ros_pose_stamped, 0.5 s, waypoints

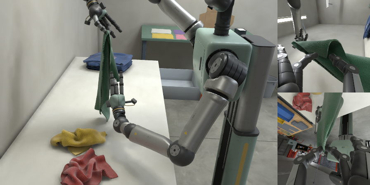R 570 -146 1319, -49 56 -67, -56 -79 -26, 0, tips 0 -10 143, 23 78 145, 0 8 147, -23 82 144. L 528 -94 1067, 23 -80 55, 15 -53 -84, 29, tips 0 24 145, 23 -102 130, 0 -23 146, -23 -101 131. Base. Camera 417 1241 1625, -1 -91 -41, -100 -1 5
right_pose: {position: {x: 0.5697, y: -0.1460, z: 1.3191}, orientation: {x: -0.884, y: 0.229, z: 0.335, w: 0.232}}
right_gripper: {position: 0.0004}
right_thumb: {thumb_x: 0.0000, thumb_y: -0.0100, thumb_z: 0.1432}
right_index: {index_x: 0.0230, index_y: 0.0778, index_z: 0.1449}
right_middle: {middle_x: 0.0000, middle_y: 0.0081, middle_z: 0.1465}
right_ring: {ring_x: -0.0230, ring_y: 0.0822, ring_z: 0.1437}
left_pose: {position: {x: 0.5279, y: -0.0942, z: 1.0666}, orientation: {x: -0.065, y: 0.470, z: -0.872, w: 0.123}}
left_gripper: {position: 0.0289}
left_thumb: {thumb_x: 0.0000, thumb_y: 0.0240, thumb_z: 0.1451}
left_index: {index_x: 0.0230, index_y: -0.1016, index_z: 0.1302}
left_middle: {middle_x: 0.0000, middle_y: -0.0226, middle_z: 0.1463}
left_ring: {ring_x: -0.0230, ring_y: -0.1009, ring_z: 0.1308}
base: {forward: 0.0000, left: 0.0000, turn_left: 0.000}

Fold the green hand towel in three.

right_pose: {position: {x: 0.5696, y: -0.1460, z: 1.3193}, orientation: {x: -0.884, y: 0.229, z: 0.335, w: 0.232}}
right_gripper: {position: 0.0000}
right_thumb: {thumb_x: 0.0000, thumb_y: 0.0138, thumb_z: 0.1295}
right_index: {index_x: 0.0230, index_y: 0.0779, index_z: 0.1448}
right_middle: {middle_x: 0.0000, middle_y: -0.0296, middle_z: 0.1201}
right_ring: {ring_x: -0.0230, ring_y: 0.0819, ring_z: 0.1439}
left_pose: {position: {x: 0.5311, y: -0.1038, z: 1.0790}, orientation: {x: -0.065, y: 0.470, z: -0.871, w: 0.123}}
left_gripper: {position: 0.0296}
left_thumb: {thumb_x: 0.0000, thumb_y: 0.0244, thumb_z: 0.1452}
left_index: {index_x: 0.0230, index_y: -0.1031, index_z: 0.1295}
left_middle: {middle_x: 0.0000, middle_y: -0.0230, middle_z: 0.1464}
left_ring: {ring_x: -0.0230, ring_y: -0.1028, ring_z: 0.1290}
base: {forward: 0.0000, left: -0.0002, turn_left: 0.000}
